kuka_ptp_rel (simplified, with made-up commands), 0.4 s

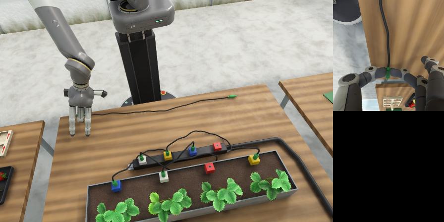R joints 78 57 43 122 93 -53 -118, 396 -359 871, 1 -31 -95, 99 -13 5, 6, tips 0 -17 157, 30 94 176, 0 12 160, -30 94 176. Torso joints 874. Base. Camera 1091 -137 1621, -61 15 -78, 30 95 -5

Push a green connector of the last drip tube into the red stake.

PTP_REL {A1 4.54, A2 -6.81, A3 6.91, A4 3.89, A5 7.93, A6 5.68, A7 -1.39}
GRIP(0.0)
SET_torso({t1 -1.3})
